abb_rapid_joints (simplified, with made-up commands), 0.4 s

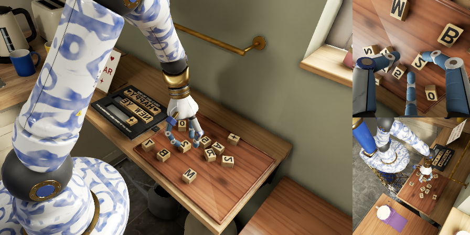R joints 13 26 25 118 -39 51 -47, 448 -30 56, -3 -33 -94, 8 94 -33, 48, tips 0 -32 146, 27 16 146, -28 16 147. Torso joints 583. Base. Camera 20 -359 605, 57 51 -65, 69 -72 4
MoveAbsJ [13.5,26.0,24.9,118.0,-39.2,50.7,-46.6], v10, fine, tool0;
g_MoveTo 47.8;
Set_thumb [0.0,-32.1,146.4];
Set_index [27.5,16.0,146.4];
Set_middle [-27.6,16.0,146.6];
Set_torso [583.2];
Set_base [0.0,0.0,0.0];

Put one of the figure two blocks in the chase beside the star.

MoveAbsJ [12.8,27.6,24.0,118.3,-40.5,49.2,-44.9], v40, fine, tool0;
g_MoveTo 41.1;
Set_thumb [0.0,-27.1,146.4];
Set_index [23.0,13.5,146.4];
Set_middle [-23.1,13.5,146.6];
